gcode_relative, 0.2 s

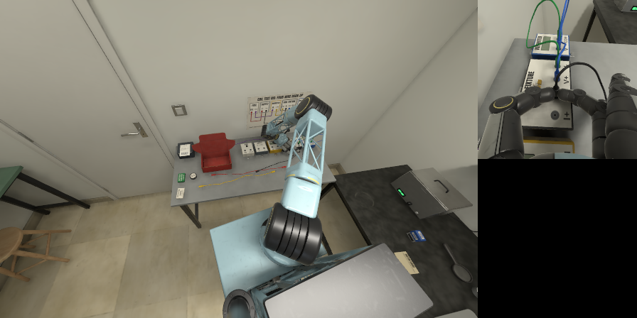R 693 -509 62, -13 -79 -60, -99 17 -1, 4, tips 0 -16 159, 30 106 172, 0 11 160, -30 95 176. Camera 8 179 1026, 56 -20 -80, -34 -94 0

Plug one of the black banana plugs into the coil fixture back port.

G91 G1 X-0.8 Y-0.1 Z-4.4 A0.0 B0.0 C0.0 S0.0
